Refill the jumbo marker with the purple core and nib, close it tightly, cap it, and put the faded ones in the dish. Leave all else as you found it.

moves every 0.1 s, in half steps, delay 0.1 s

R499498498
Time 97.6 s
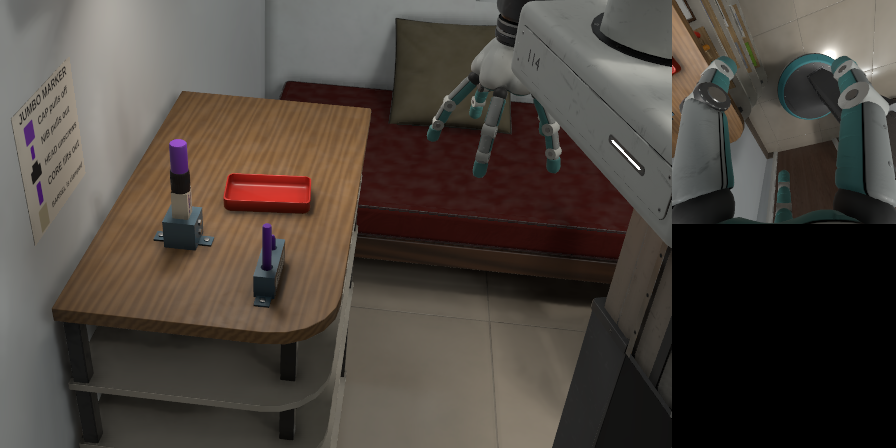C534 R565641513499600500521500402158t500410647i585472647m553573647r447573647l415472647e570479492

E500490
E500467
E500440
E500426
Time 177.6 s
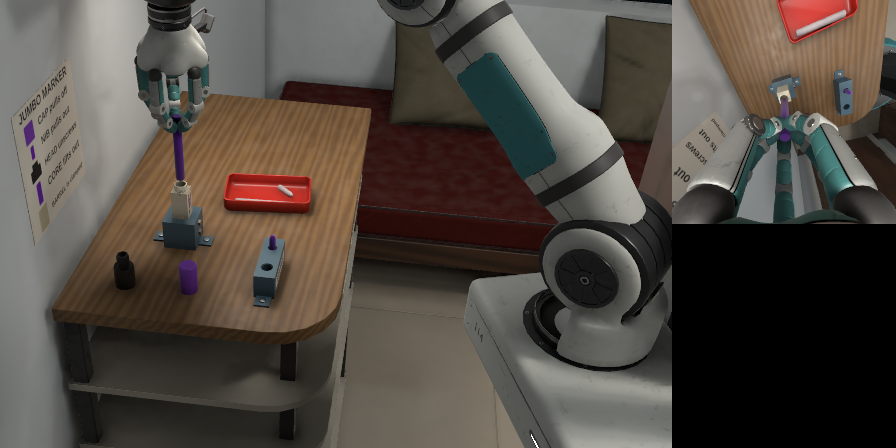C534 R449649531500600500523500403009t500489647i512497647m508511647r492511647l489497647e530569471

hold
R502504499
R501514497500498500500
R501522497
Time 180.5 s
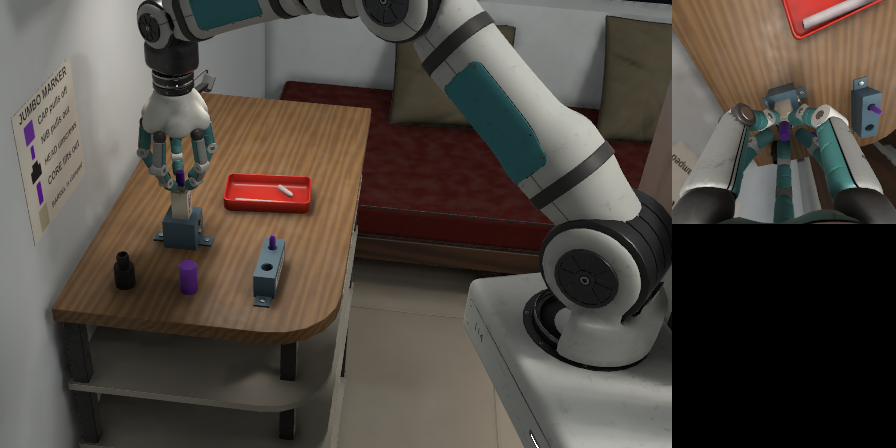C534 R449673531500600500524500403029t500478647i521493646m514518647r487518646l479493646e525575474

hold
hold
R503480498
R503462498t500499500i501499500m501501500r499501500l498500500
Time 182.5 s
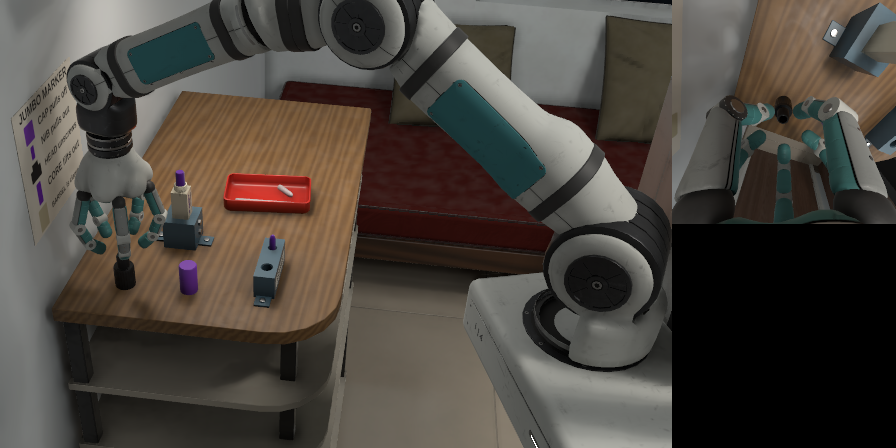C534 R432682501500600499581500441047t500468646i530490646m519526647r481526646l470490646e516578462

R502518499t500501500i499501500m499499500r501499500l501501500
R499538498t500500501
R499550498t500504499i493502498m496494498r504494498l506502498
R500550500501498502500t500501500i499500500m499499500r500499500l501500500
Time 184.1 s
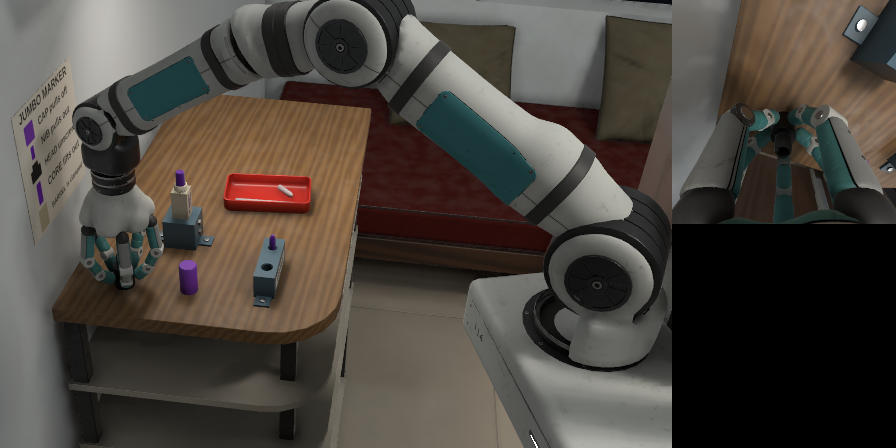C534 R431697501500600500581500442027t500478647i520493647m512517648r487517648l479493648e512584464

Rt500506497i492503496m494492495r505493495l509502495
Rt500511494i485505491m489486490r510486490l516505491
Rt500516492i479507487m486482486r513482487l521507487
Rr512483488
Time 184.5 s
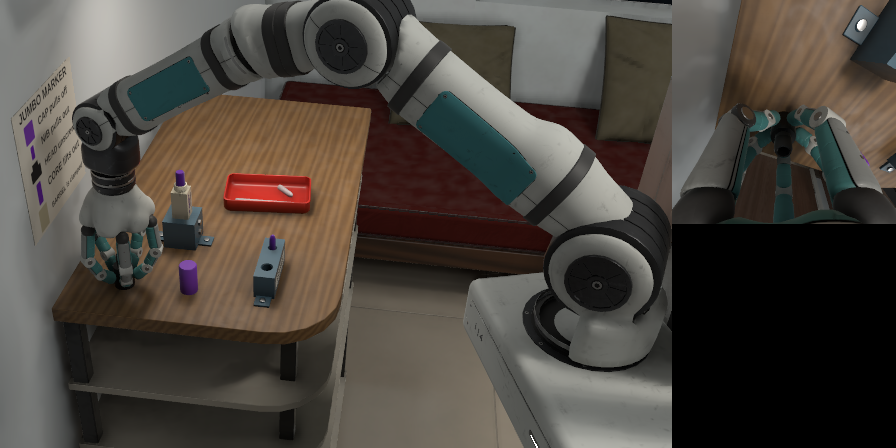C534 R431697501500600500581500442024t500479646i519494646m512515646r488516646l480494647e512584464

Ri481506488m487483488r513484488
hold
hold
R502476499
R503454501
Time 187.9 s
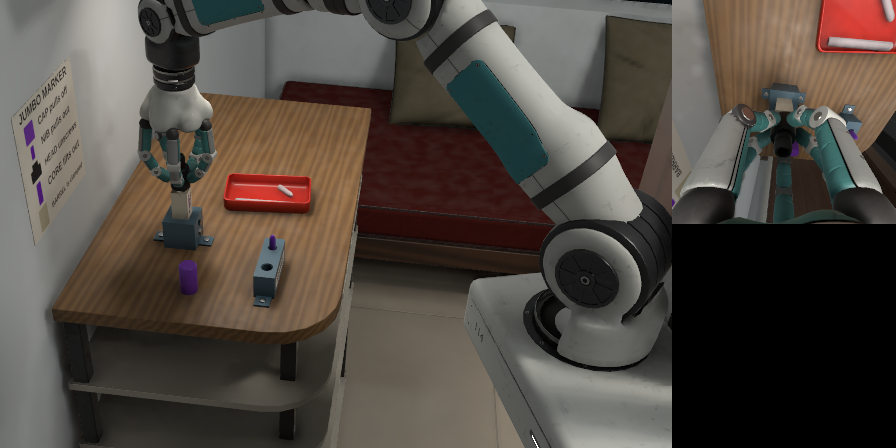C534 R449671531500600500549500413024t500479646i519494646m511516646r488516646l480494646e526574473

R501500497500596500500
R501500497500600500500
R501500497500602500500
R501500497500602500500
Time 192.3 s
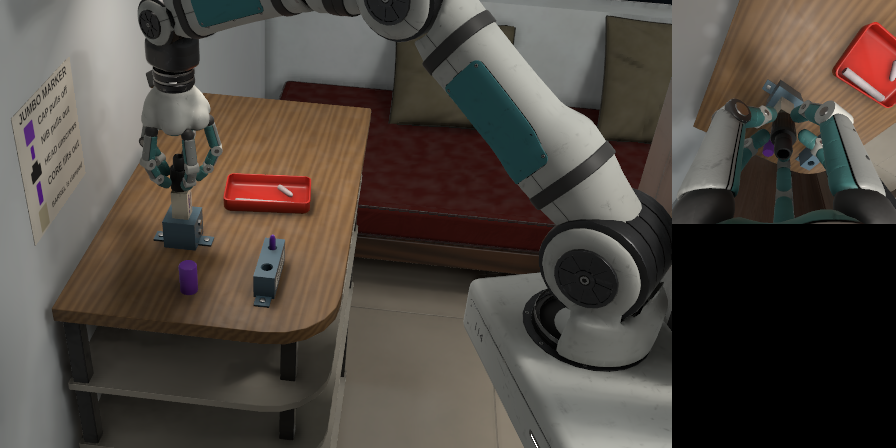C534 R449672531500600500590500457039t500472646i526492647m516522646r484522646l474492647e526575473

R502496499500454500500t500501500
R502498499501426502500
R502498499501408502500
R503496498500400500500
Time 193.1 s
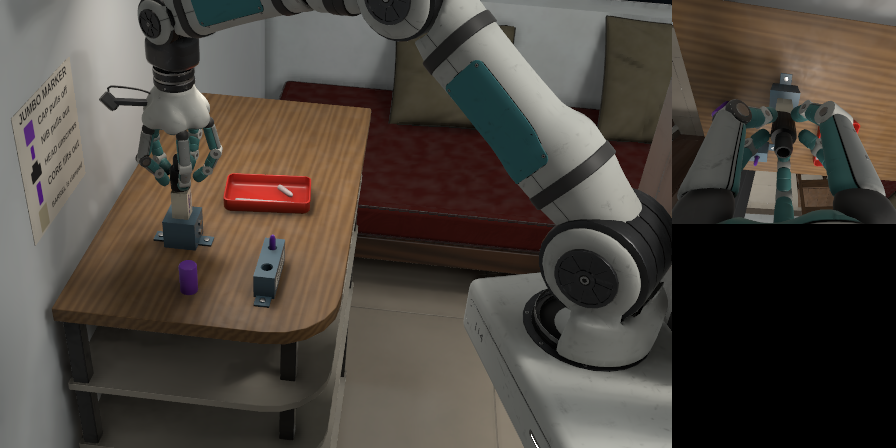C534 R449672531500600500567500574038t500473646i526492647m516522646r484522646l474492647e526575473

R502498496500398500500
R502496499500398500500
R502496499500398500500
R502498499500398500500
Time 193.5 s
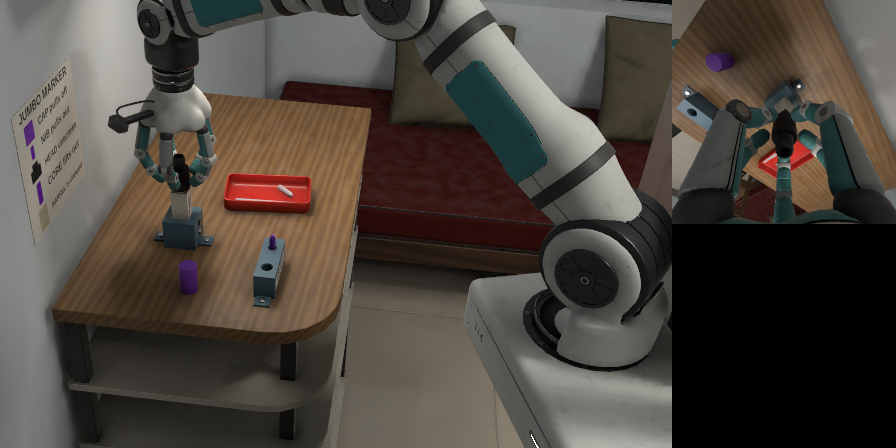C534 R449672531500600500497500600038t500473646i526492647m516522646r484522646l474492647e526575473

R502498499501398502500
R502498499500398500500
R503496498500398500500
R502498499500398500500
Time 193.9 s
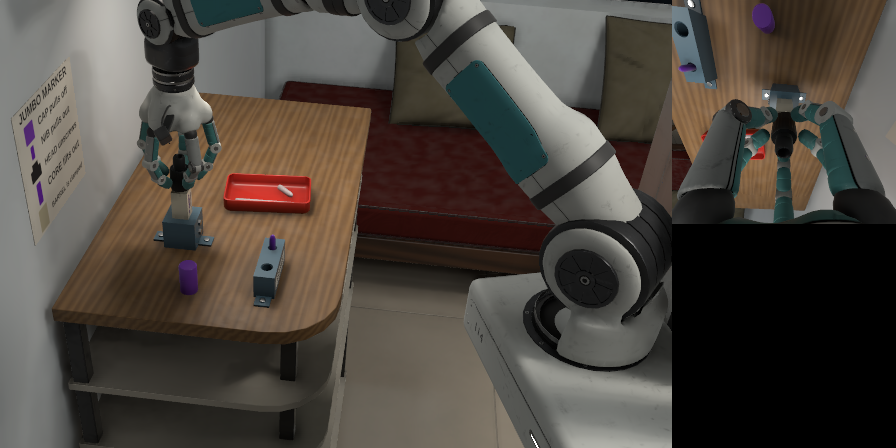C534 R449672531500600500428500569038t500473646i526492647m516522646r484522646l474492647e526575473

R502496499500398500500
R503498498500398500500
R503498498500398500500
R502496499500398500500
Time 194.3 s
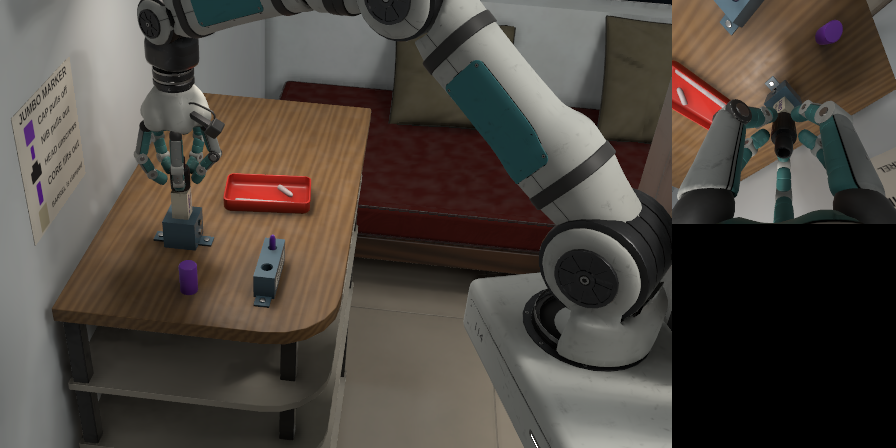C534 R449672531500600500400500499038t500473646i526492647m516522646r484522646l474492647e526575473

R502496499500398500500
R502498499500406500500
R502498499500416500500
R501498497501440502500t500503501i496501500m499498501r502498501l504501500
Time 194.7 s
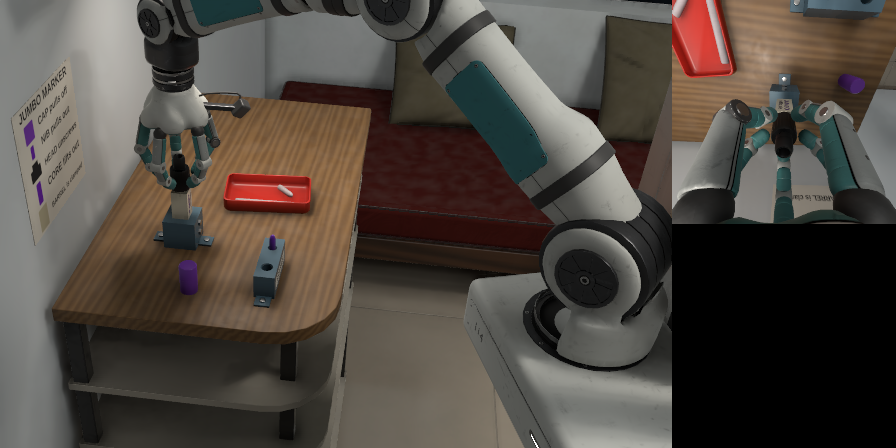C534 R449672531500600500425500434038t500473646i526492647m516522646r484522646l474492647e526575473

R501496497501472502500t500504501i495502500m498497501r503497501l506502500
R503496498t500505500i495502500m498496500r503496500
Rt500506500i494502500m497495500r503495500l506502500
Rt500504499i494502499m497495499r503495499l506502499
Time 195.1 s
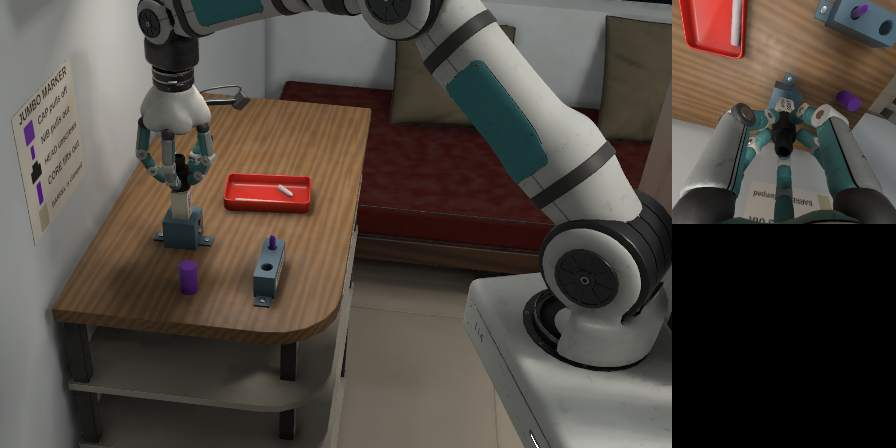C534 R449671531500600500434500425029t500478647i521494647m514519647r487518647l479493648e526574473

Rt500501499i499500499m497496500r503495500l501500499
Rt500505498i494501497m497497498r503496498l506502497
Rt500511495i486504493m493491494r507490493l514504493
Rt500517492i479506488m489485489r512484488l522507488
Rt500518491i477507487m488483488r513482487l523507486
R501498497500518500500t500517491
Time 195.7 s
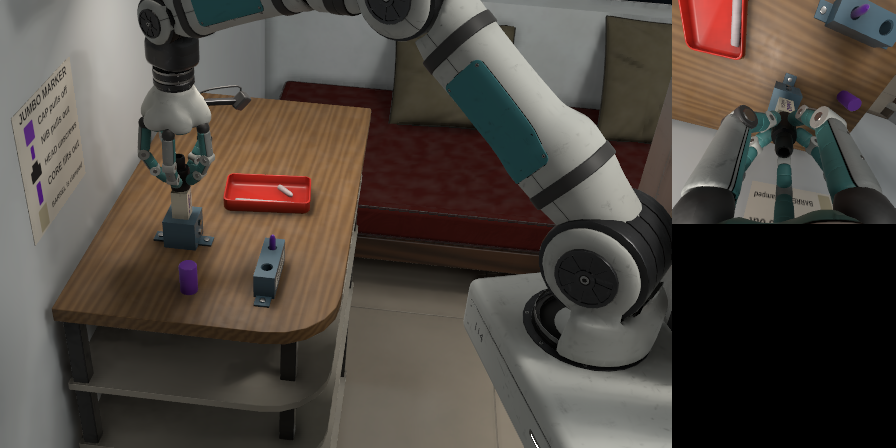C534 R449672531500600500433500425024t500480647i520495647m512516646r489517646l481494647e526574473

R501496497500548500500
R501496497500574500500i477505487l522507487
R501498497500592500500
R502496499500600500500
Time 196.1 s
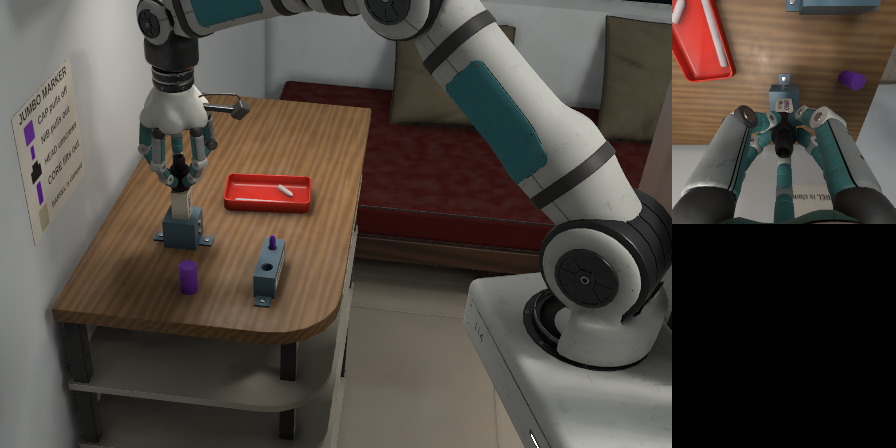C534 R449672531500600500406500467024t500480647i520495647m512516646r489517646l481494647e526575473

R502496499501602502500
R501496497501602502500r511481488
R501496497500602500500
R501498497498602501500
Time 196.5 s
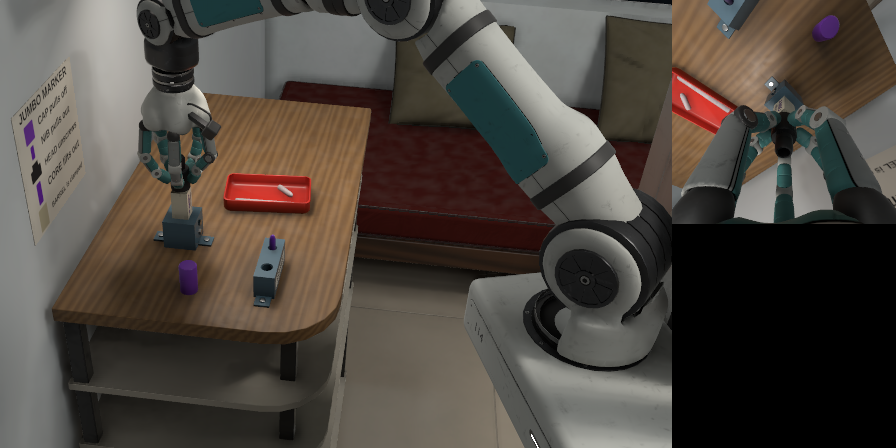C534 R449672531501600500409500542024t500480647i519495647m512516646r489517646l481494647e526575473

R501496497501602502500
R502496499501602502500
R502496499500602500500
R502496499500602500500
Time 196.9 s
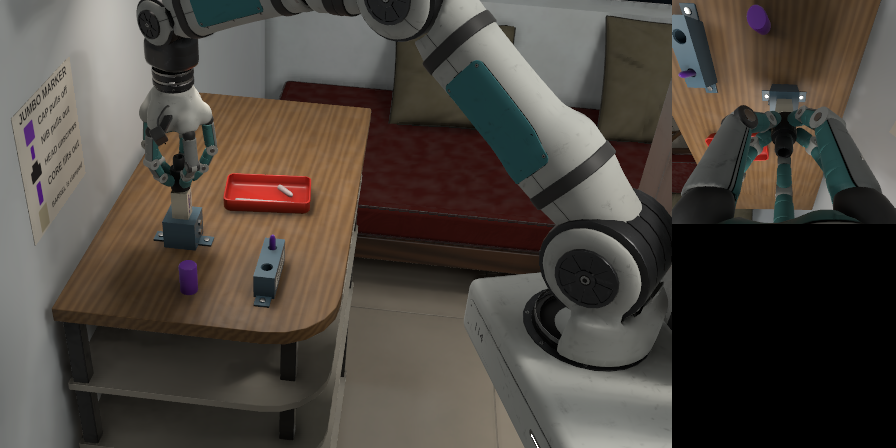C534 R449672531501600500465500594024t500480647i519495647m512516646r488517647l481494647e526575473

R501496497501602502500
R501496497501602502500
R502496499501602502500
R502496499501602502500
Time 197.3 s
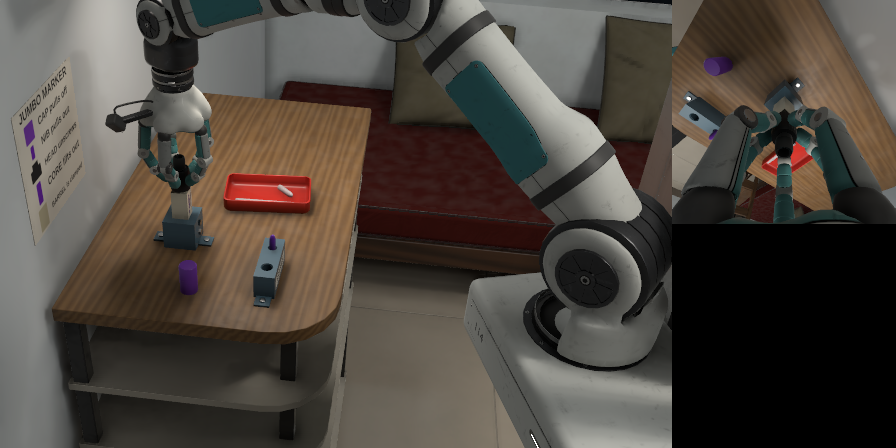C534 R449672531500600500540500592024t500480647i519495647m512516646r488517647l481494647e526575473

R502496499501602502500
R502496499500602500500
R502496499500602500500
R502496499501602502500r511480487
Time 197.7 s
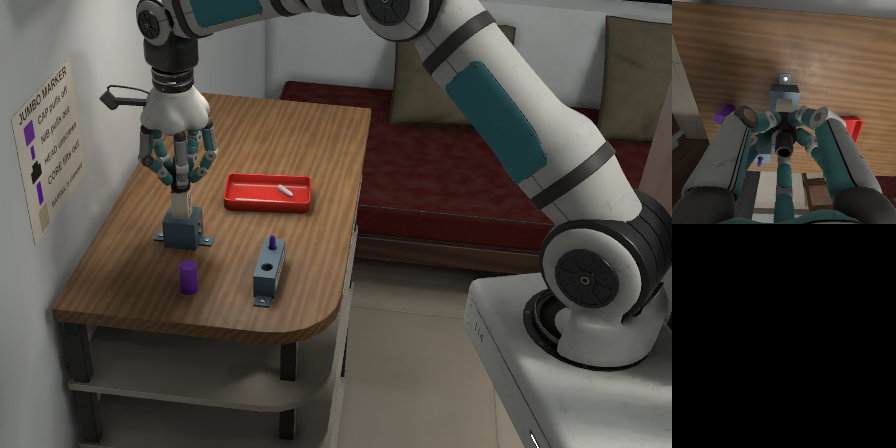C534 R449672531501600500593499538024t500480647i519495647m512516646r488517647l481494647e526575473

R502496499501602502500
R502496499500596500500
R501496497500586500500
R501496497501560502500
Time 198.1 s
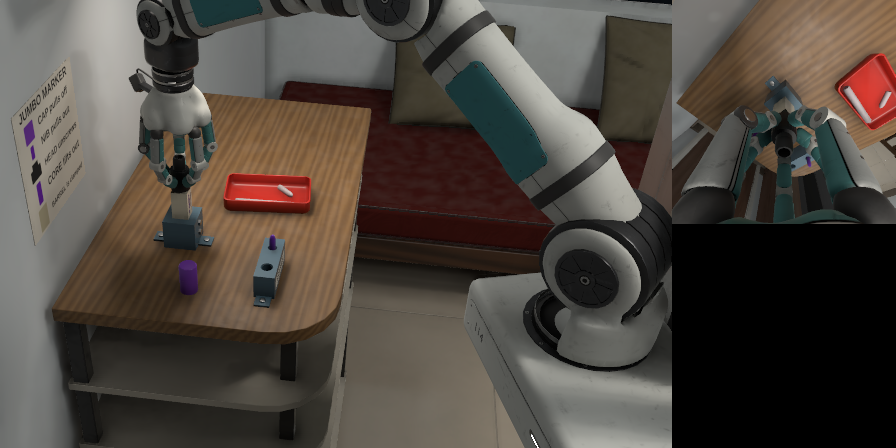C534 R449672531500600500595500468024t500480647i520495647m512516646r488517647l481494647e526575473

R502496499501528502500
hold
Ri478504487
hold
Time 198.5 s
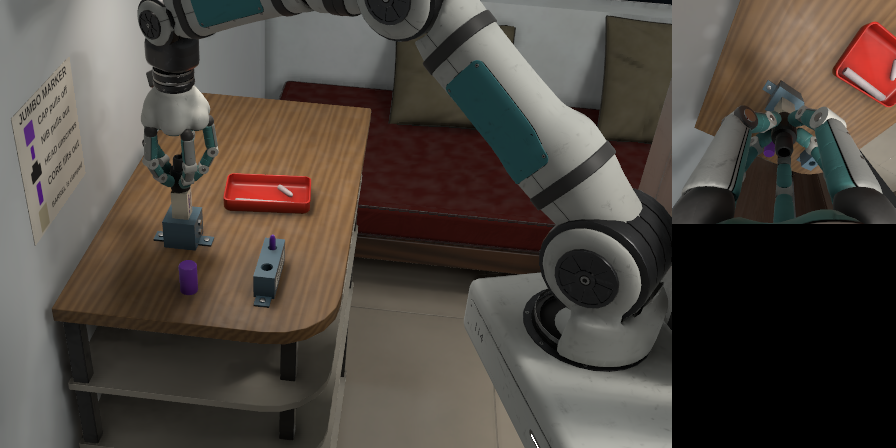C534 R449672531500600500590500456024t500480647i520495647m512516646r488517647l481494647e526575473

Rt500508496i488502495m494491495r506489494l512504494
Rt500501500i499500500m500499500r500499500l501500500
Rt500499500i501500500m500501500r500501500l499500500
hold
R503498498t500499499i500500499m500500499r500500499l500500499
Ri500499499r499500499l499499499
Rt500495499i504498499m503503499r497503499l495498499
Rt500494500i505497500m504505500r496504500l494498500
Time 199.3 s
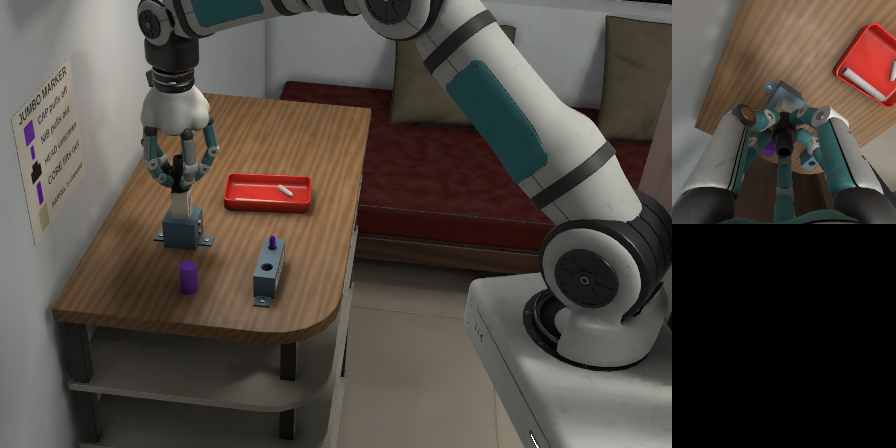C534 R449672531500600500590500456029t500478647i522494647m513519646r487519647l478493647e526574473

Rt500496500r497503500l496498500
Ri502499500m501502500
R502498499500482500500
R502498499500452500500i499500500m499499500
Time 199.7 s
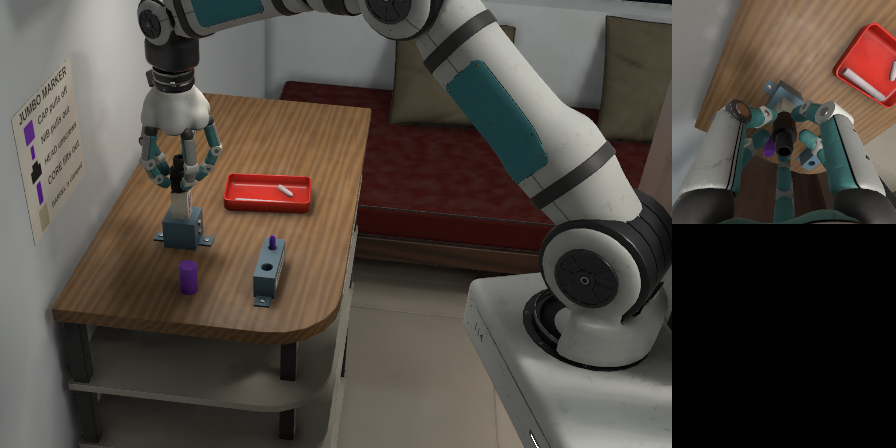C534 R449672531500600500590500456039t500473647i526492647m516523646r484522646l474492647e526574473

R503498498500426500500
R503498498500408500500
R502498499500400500500
R502498499500398500500
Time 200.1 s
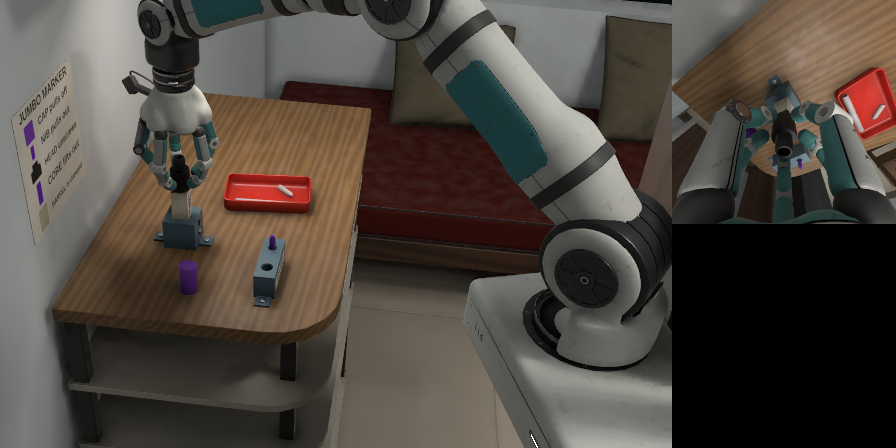C534 R449672531500600500599500516038t500473647i526492647m516522646r484522646l474491647e526575473

R502496499500398500500
R503496498500398500500
R503498498500398500500
R502498499500400500500
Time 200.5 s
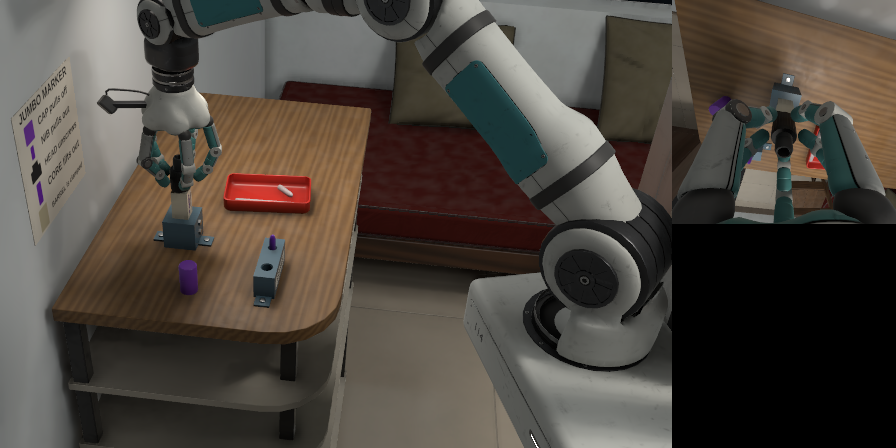C534 R449672531500600500560500580038t500473647i526492647m516522646r484522646l474491647e526575473

R502498499500400500500
R502496499500398500500
R502496499500398500500
R502498499500398500500
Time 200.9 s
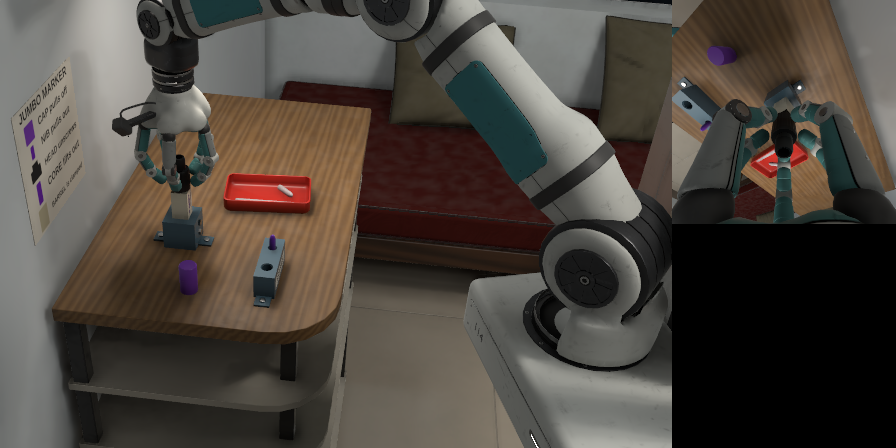C534 R449672531500600500487500599038t500473647i526492647m516522646r484522646l474491647e526575473

R502498496500398500500
R502498496500398500500
R502496499500398500500
R503498501500398500500
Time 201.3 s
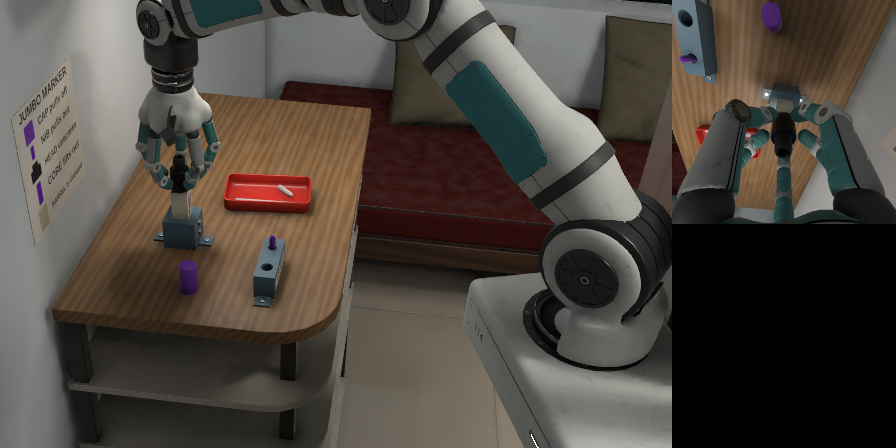C534 R449672531500600500422500562038t500473647i526492647m516522646r484522646l474491647e526575473

R502498499500398500500
R503498498500398500500
R503496498500398500500
R502496499500398500500
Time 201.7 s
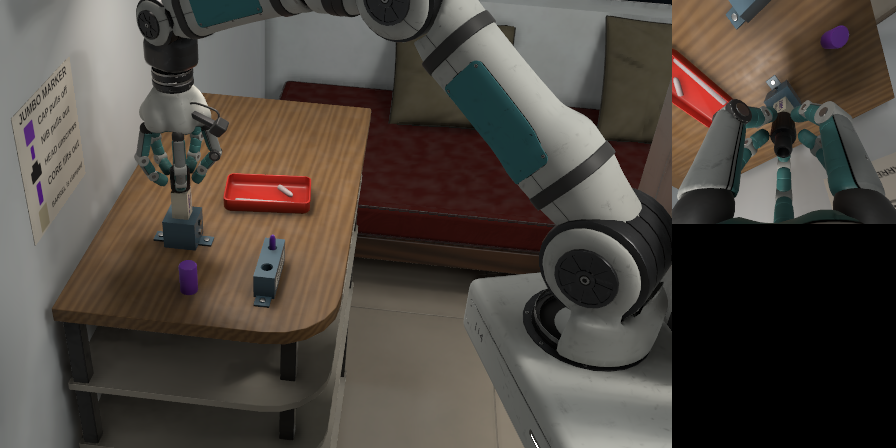C534 R449672531500600500401500490038t500473647i526492647m516522646r484522646l474491647e526575473

R502498499500404500500
R502498499500416500500
R503498498500440500500t500504500i496501500m498497500r502497500l503501500
R503498498500472500500t500505500i495501500m498496500r503496500l505502500
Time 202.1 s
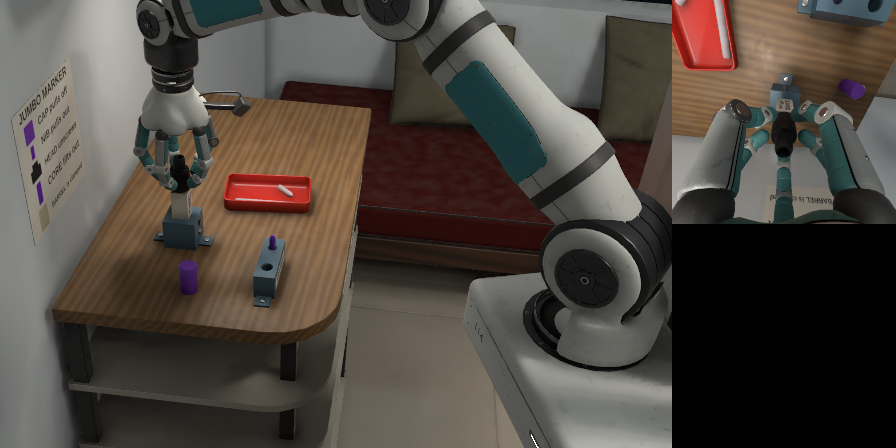C534 R449672531500600500429500430038t500473647i525492647m516522646r484522646l474491647e526575473

Rt500505500i495501500m498496500
R502496499t500505500i494502500m497496500r503496500l505502500
Rt500503500i495502500m497496500r503496500l505502500
Rt500500499i499501500m499500500r503496500l505502500
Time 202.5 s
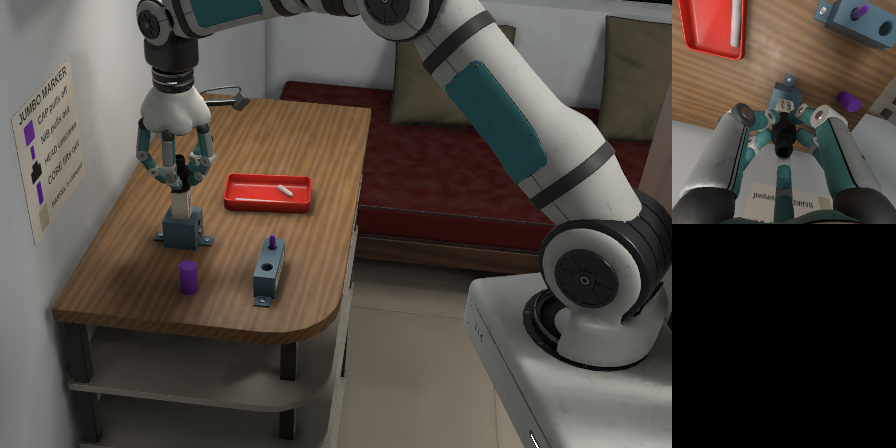C534 R449672531500600500434500425028t500478647i520493648m513518647r487518647l479493647e526575473

Rt500504497i494502496m497496497r503496497l506501497
Rt500511495i486505492m492489493r507490493l513504492
Rt500512495i483506491m490487492r509488492l515505491
hold
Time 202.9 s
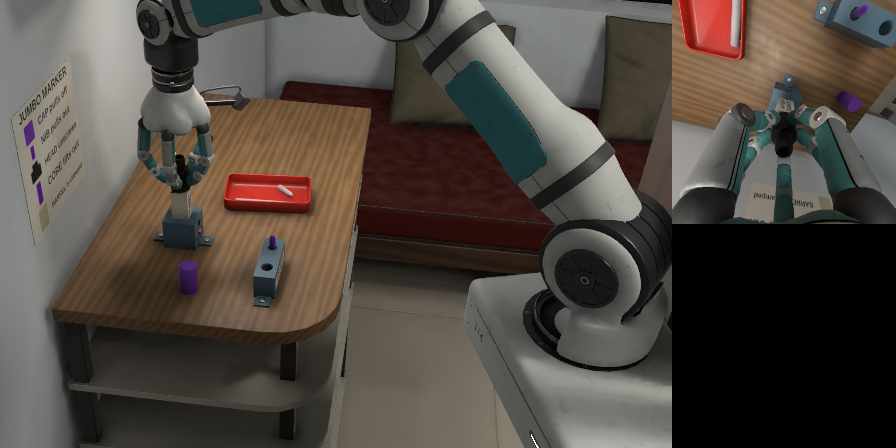C534 R449672531500600500433500425025t500480646i519494647m513517646r488517646l480494647e526575473

R501496497501518502500l515504492
R501496497501548502500i484505491
R501496497500574500500t500511495i483505491m490487492r509488492
R502496499500592500500t500513493i481506489m489486490r510486490l518504490
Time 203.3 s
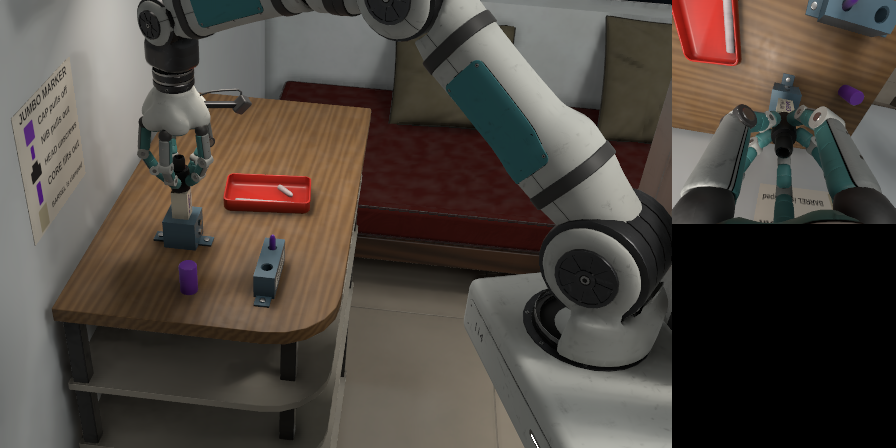C534 R449672531500600500417500443025t500480646i519494647m512516646r488517646l480494647e526575473

R502496499501600502500t500514492i480507487m488484489r511484489l520505488
R502496499501602502500t500515492i479508487m487483488l521505488
R502496499498602501500r512484489
R502496499498602501500
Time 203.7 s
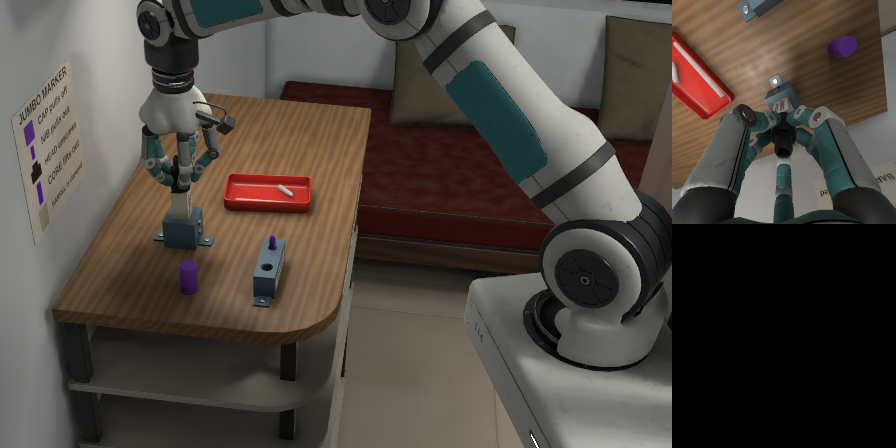C534 R449672531500600500401500515024t500480646i518494647m512516646r488516646l480494647e526575473

R502496499500602500500
R502496499501602502500
R502496499501602502500
R502496499500602500500
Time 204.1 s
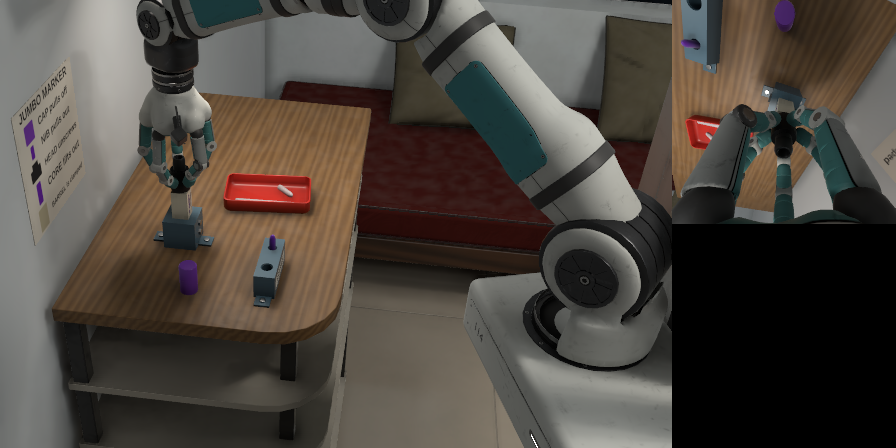C534 R449672531500600500439500580024t500480646i519494647m512516646r488516646l480494647e526575473

R502496499500602500500
R502496499500602500500
R503496498500602500500
R503496498501602502500
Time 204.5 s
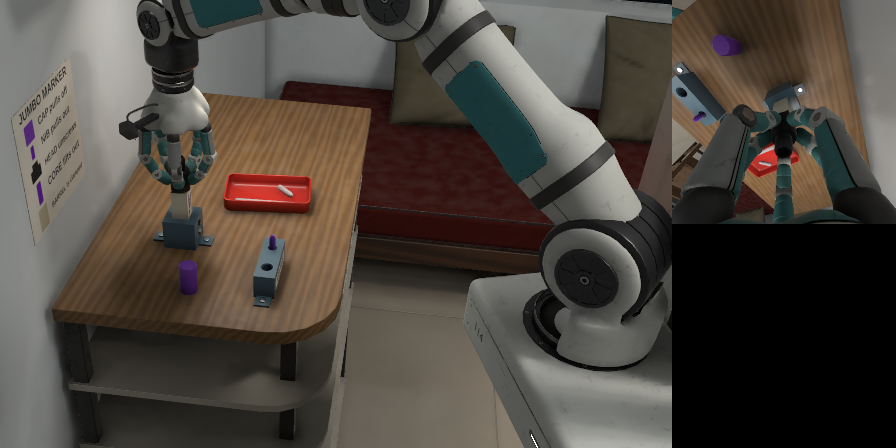C534 R449672531500600500512500599024t500480646i519494647m512516646r488516646l480494647e526575473

R503496498501602502500
R503496498500602500500
R502496499500602500500
R501496497500602500500i479507487m487484488l521504487
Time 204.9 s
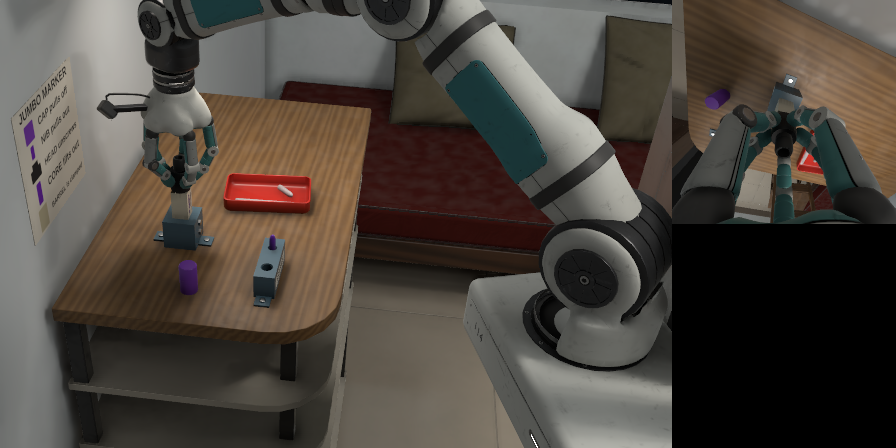C534 R449672531500600500578500563024t500480646i519494647m512516646r488516646l480494646e526575473

R502496496500602500500
R502496496500602500500
R503496498500596500500
R503496498500584500500
